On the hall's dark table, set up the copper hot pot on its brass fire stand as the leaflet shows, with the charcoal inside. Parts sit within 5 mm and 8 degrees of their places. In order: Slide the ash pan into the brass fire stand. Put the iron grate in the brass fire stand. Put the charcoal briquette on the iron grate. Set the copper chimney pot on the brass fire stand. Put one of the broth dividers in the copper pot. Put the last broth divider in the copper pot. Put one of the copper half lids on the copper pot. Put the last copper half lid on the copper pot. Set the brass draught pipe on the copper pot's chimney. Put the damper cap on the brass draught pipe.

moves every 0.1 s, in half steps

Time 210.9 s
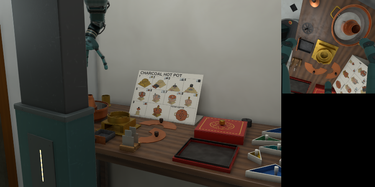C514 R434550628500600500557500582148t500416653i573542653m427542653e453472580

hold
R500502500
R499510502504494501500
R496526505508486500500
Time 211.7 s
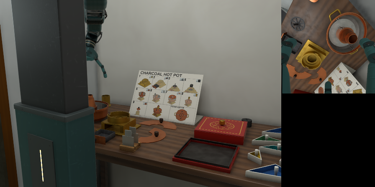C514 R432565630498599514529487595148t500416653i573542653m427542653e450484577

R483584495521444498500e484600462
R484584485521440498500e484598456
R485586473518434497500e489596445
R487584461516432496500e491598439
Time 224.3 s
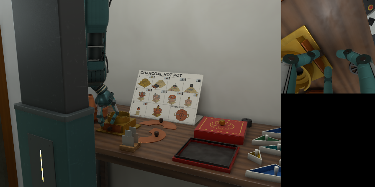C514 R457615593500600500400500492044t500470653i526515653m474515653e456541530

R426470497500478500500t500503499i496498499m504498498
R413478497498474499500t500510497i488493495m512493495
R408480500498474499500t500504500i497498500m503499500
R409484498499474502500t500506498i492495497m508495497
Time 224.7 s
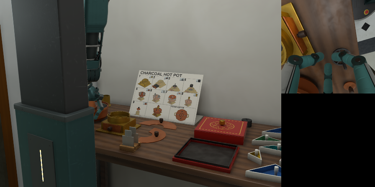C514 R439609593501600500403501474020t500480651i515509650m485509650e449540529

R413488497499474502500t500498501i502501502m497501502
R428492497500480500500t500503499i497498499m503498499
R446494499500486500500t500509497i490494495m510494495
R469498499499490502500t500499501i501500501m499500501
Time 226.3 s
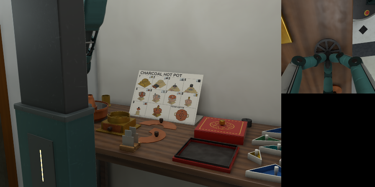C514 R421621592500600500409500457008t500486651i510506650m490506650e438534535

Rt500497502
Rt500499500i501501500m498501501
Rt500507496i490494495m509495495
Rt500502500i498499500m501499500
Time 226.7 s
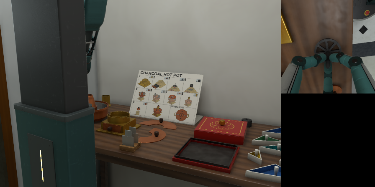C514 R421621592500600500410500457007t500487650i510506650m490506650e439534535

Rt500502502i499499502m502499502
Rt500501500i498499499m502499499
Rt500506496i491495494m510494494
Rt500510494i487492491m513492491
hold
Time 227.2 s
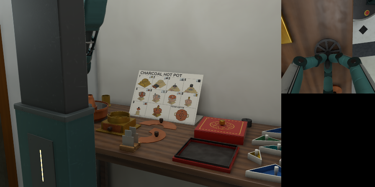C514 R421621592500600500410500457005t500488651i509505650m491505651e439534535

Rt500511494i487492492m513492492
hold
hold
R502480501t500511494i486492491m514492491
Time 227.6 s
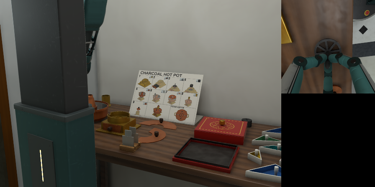C514 R421621592500600500410500457004t500488651i509505650m491505650e439534535

R509458505t500512494
R531448513i486491491
R553446526
R570444533
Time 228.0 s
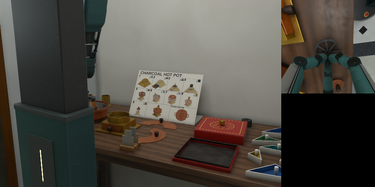C514 R428611595500600500410500457004t500489651i509505650m491505650e444538532

R575442537502502501500
R577444537
R576448539
R580462540
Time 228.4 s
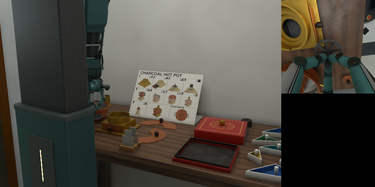C514 R444598604499600501409500458004t500488651i509505650m491505650e451539534

R585480544501502498500
R590492547
R589500545
R575516537
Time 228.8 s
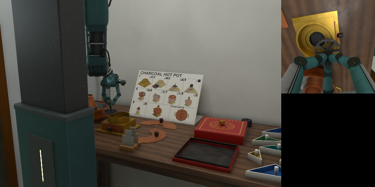C514 R464596613500600500409500459004t500489651i509505650m491505650e458536541

R555532527
R530538513
R509536505
R498522499
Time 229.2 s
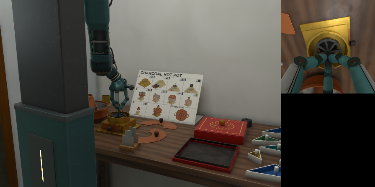C514 R472604617500600500409500459004t500488651i509505650m491505650e461533545

R498506499
hold
Ri486490491m514491492
Ri486490491m513491492
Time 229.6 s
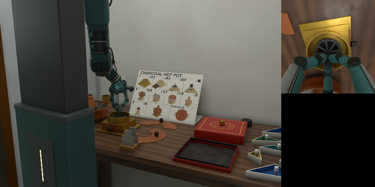C514 R471605617500600501409500459004t500488651i509505650m491505650e461533545

R498502499501502498500i486490491m513491491
R498506499501504498500i486490491m514491491
R500510500i486490491m514491491
R500510500i486490491m513491491
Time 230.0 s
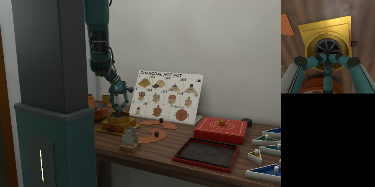C514 R471606617501600501408501461004t500488651i508505651m491505651e460532546

R500508500i486490490m513491491
R500506500i486490490m513491491
R500506500i486490490m513491491
R501508498i487490490m513490491
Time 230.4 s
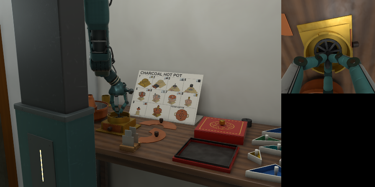C514 R471608617501600501408501461004t500488651i508505651m491505651e460532546

Ri487490490m513490491
Ri487490491m513490491
Ri487490491m513490491
R500502500i487490491m513490491
Ri487490491m513490491
Ri487490491m513490491
Rt500509495i490492493m510492493
Rt500503498i496497498m503497498
Rt500499500i501500500m499500500
Rt500499500
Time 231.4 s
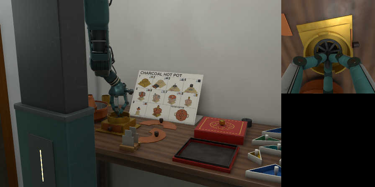C514 R471609617501600501408501461006t500487651i509505651m490506651e460532547

Rt500499500i501501500m499500500
hold
hold
hold
R500472500t500498500i501501500m498501500
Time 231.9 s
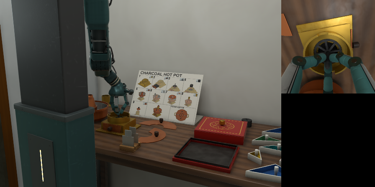C514 R471609617501600501408501461009t500486651i510506651m489506651e460532547

R506442500
R531432494t500491500i508505500m492505500
R560438488499498502500t500486501i513508501m487507501
R586454484498496501500t500482501i517510501m483510501
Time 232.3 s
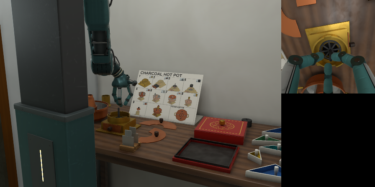C514 R478596616500600501408501460025t500477652i517510651m482510651e464535542

R601470482t500482501i518510501m482510501
R606478481500496500500t500487501i514508501m487508501
R606480481500496500500t500493500
R606480481500496500500
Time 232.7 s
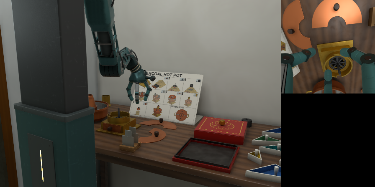C514 R501590612500600500410500457064t500459653i535520653m465520653e473537539

R606478481
R606478481501496498500
R606478481501496498500
R606478481500496500500
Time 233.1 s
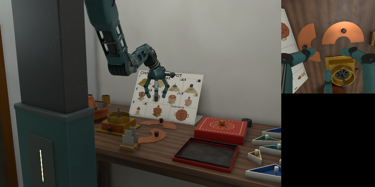C514 R524585608500600501411500455066t500458652i536521653m464521653e483535539

R606478481500496500500
R606478481501496498500
R606478481
R606478481500496500500
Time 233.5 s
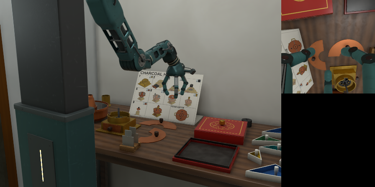C514 R547580603500600501412500452066t500458652i536521653m464521653e495530540

R604478481
R604480481501496498500
R599480481501496498500
R579482486
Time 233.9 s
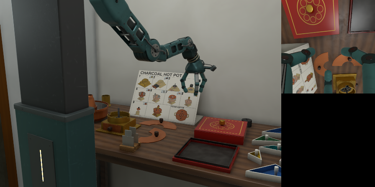C514 R570576599500600501414500449066t500458652i536521653m464521653e509520542

R555488489
R527494493501498498500
hold
R500500500500500500500
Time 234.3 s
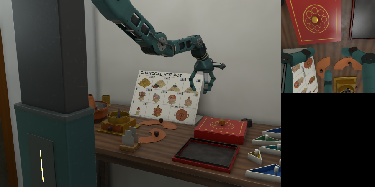C514 R578574597500600501414501449066t500458652i536521653m464521653e515515543

hold
hold
B500500499
B500500493
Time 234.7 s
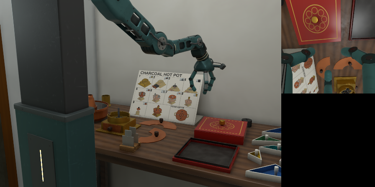C514 R578574597500600501414500449066t500458652i536521653m464521653e515515543

B500500481
B500500467
B500500455
R503500497 B500500445
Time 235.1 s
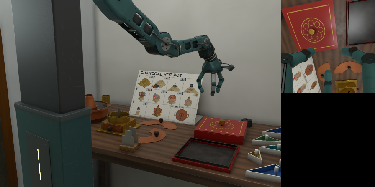C514 R588574586500600501410500457067t500458652i536521653m464521653e520515537

B500500437
B500500431
R501498498 B500500427
B500500425
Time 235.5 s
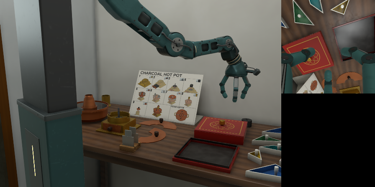C514 R607574555500600501403500476067t500458652i536521653m464521653e531515522

B500500427
B500500431
B500500437
B500500445
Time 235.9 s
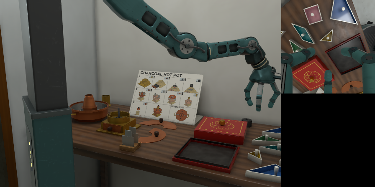C514 R620574521500600501400500497067t500458652i536521653m464521653e538514504

B500500455
R499500504 B500500467
B500500480
R499500504
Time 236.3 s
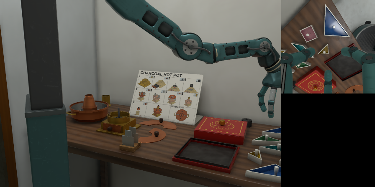C514 R624574503500600501400500508067t500458652i536521653m464521653e540514495

R499500504 B507500507
B518500520
B531501532
R508508507 B541502543
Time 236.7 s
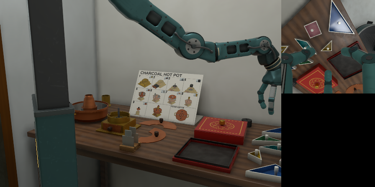C514 R628573514501600501400501503067t500458652i536521653m464521653e546515502

B550502551
B556503557
R499500504 B561504563
B564504565
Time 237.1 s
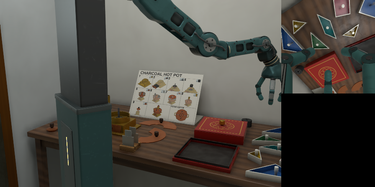C514 R642574555500600501401500485067t500458652i536521653m464521653e562515529

B564504564
B561504562
B557503558
B551503550
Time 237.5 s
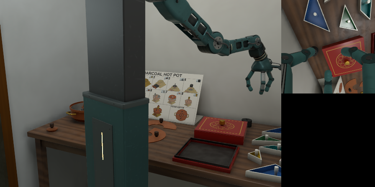C514 R648575602500600500406500467067t500458652i536521653m464521653e575515560

B542502543
B531501532
R498494493 B520501520
B509501509
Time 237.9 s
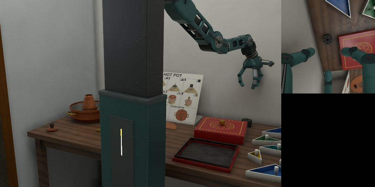C514 R648575628500600500410500457067t500458652i536521653m464521653e580515578

R500496492
hold
hold
R499500502
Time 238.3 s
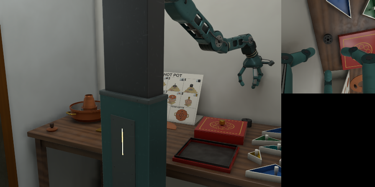C514 R648574627500600501410500457067t500458652i536521653m464521653e580514579

hold
hold
hold
hold
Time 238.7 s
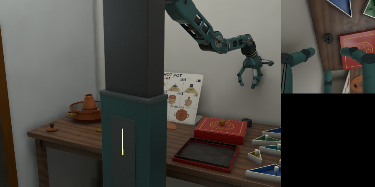C514 R648575628500600501410500457067t500458652i536521653m464521653e580515579

B500500500
R500506500
R499518502e500518500
R500530500e500534500
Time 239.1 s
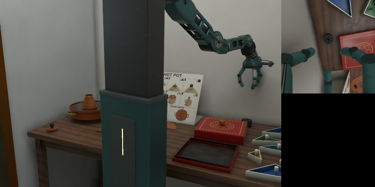C514 R648576627500600501410500457067t500458652i536521653m464521653e580516579

R500542500e500540500
R502548501e502538501
R500548500e500540500
R500542500e500540500
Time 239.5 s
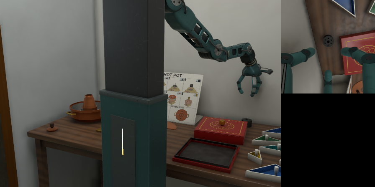C514 R648586627500600501410500457067t500458652i536521653m464521653e580525579

R500540500e500540500
R500540500e500540500
R500536500e500540500
R500536500e500540500
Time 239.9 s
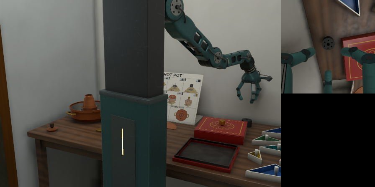C514 R648594627500600501410500457067t500458652i536521653m464521653e580534579

R500538500e500540500
R500542500e500540500
R500542500e500540500
R500540500e500540500
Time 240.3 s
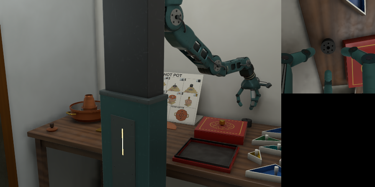C514 R648604627500600501410500457067t500458652i536521653m464521653e580542579

R500536500e500540500
R500536500e500540500
R500530500e500542500
R500518500e500532500
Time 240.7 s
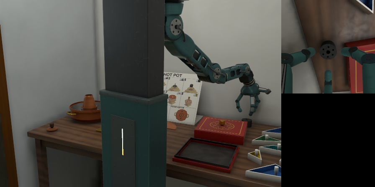C514 R648612627500600501410500457067t500458652i536521653m464521653e580551579

hold
hold
hold
hold
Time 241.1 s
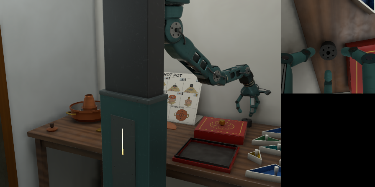C514 R648613627500600501410500457067t500458652i536521653m464521653e580553579

R498522501t500501500i499499500m501499500
R494542505t500502499i497498499m503498499
R495548503498500499500t500506499i492495498m509495498
R498544501t500502500i498499500m502499500
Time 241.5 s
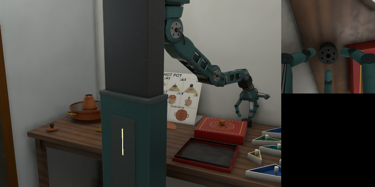C514 R647618628500600500410500457063t500460652i534520652m466520652e580552580

R499538502t500505500i494497499m506497499
R500528500t500498501i503502501m496502501
R500514500
hold
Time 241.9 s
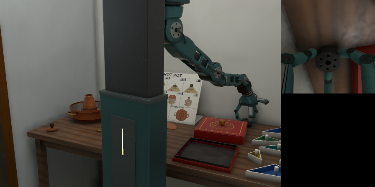C514 R647626628500600500410500457059t500462653i532519652m468519652e582549581

Rt500499500
Rt500503500i498499500m503498500
Rt500505500i496498500m504497500
Rt500505500i496498500m504497500
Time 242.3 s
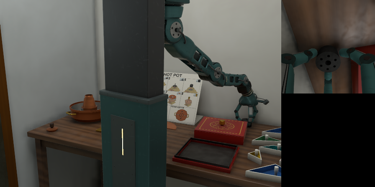C514 R647626628500600500410500457055t500464653i531518652m469518653e582550581

Rt500505500i496498500m504497500
Rt500505500i496498500m504497500
Rt500501500i496498500m501500500
Rt500506498i493496498m508496498
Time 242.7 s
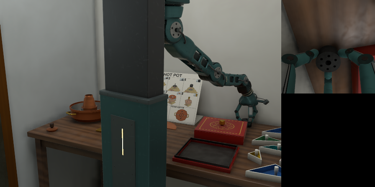C514 R647626628500600500410500457051t500466653i529517653m471517653e582550581

Rt500512495i485491494m516491493
Rt500518493i479488490m522487490
Ri480488491
R500500500
hold
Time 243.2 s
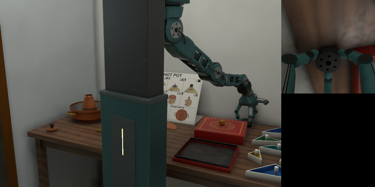C514 R647626628500600500410500457047t500468652i528516652m472516652e582550581

hold
R498478499
R490456499500502500500
R467446499500504500500
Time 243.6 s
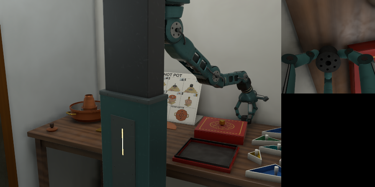C514 R646620628500600500409500458047t500468652i528516652m472516652e579553579

R447446497500506500500
R428446496499510502500
R416444496499512502500
R407444496499514502500
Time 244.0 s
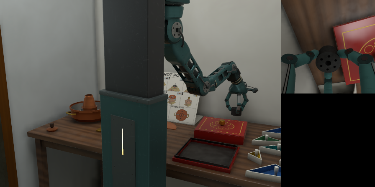C514 R629608627500600501406500465047t500468652i528516652m472516652e568565576

R406446495499514502500
R406448495499514502500
R406450495499512502500
R418458497498510501500
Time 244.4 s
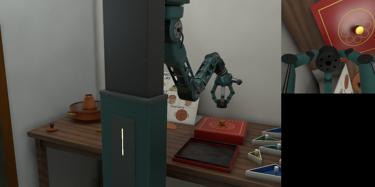C514 R608597626500600501403500474047t500468652i528516652m472516652e557571575

R440468499498510501500
R465480500
hold
R498500499
